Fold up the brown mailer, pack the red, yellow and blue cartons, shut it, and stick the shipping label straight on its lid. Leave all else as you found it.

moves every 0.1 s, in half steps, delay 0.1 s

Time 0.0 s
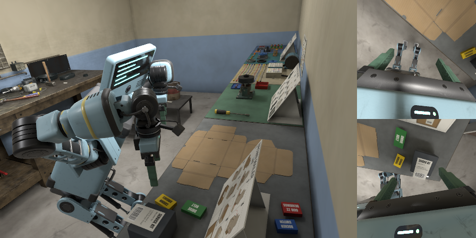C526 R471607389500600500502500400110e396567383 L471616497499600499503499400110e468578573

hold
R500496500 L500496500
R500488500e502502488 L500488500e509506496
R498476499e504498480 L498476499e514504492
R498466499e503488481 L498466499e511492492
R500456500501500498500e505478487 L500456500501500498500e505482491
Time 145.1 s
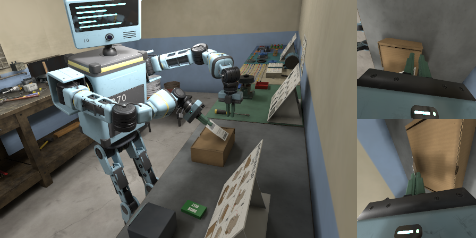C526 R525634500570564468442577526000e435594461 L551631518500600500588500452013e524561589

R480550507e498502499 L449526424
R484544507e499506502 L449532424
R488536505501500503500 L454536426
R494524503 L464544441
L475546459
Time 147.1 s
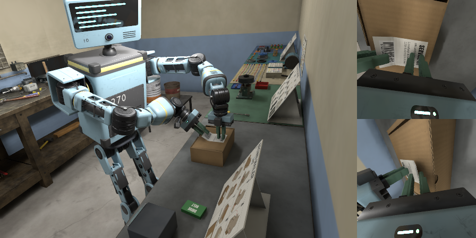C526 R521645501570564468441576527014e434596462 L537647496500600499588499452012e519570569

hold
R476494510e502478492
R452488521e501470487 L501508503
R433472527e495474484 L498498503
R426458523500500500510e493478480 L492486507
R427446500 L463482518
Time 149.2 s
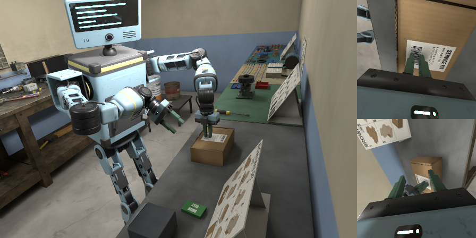C526 R488621481570564468441577527060e410578433 L522647503500600500588500452013e521565576

hold
hold
L499476502
L500444512500502500513
L509430537
L515440568500500500521
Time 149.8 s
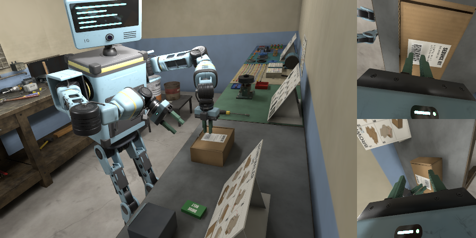C526 R488621480570564468442577527060e410578433 L522639505501600500587499451024e522562578

L517452585
L520460589502500501513e507472591
L521464590e502478591
L519462590502500501511e498484595
L518464588e494490590
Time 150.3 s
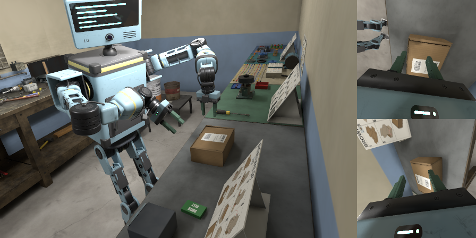C526 R488621480570564468441577527060e410578433 L527626531501600500587499451063e524553606

L519466581502500501507e490494584
L515472568e489498569
L510480551e491502554
L505488528500500500500e493498528
L501498510
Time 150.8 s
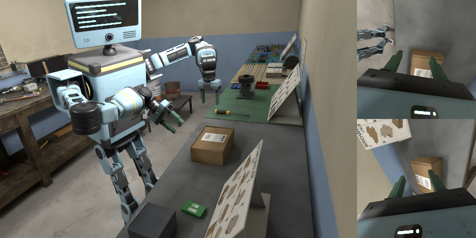C526 R488621481570564468441577527060e410578433 L531619547500600500587499451070e521553623

hold
L501498498
hold
hold
hold
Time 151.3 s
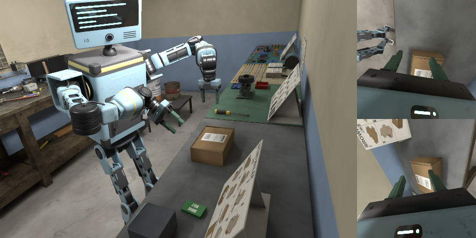C526 R488621481570564468441577527060e410578433 L531619547500600500587500451070e521553623

hold
hold
hold
hold
hold
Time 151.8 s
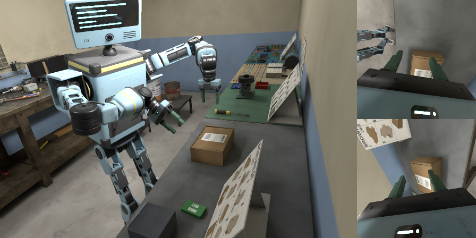C526 R488621481570564468441577527060e410578433 L531619547500600500587500451070e521553623

done
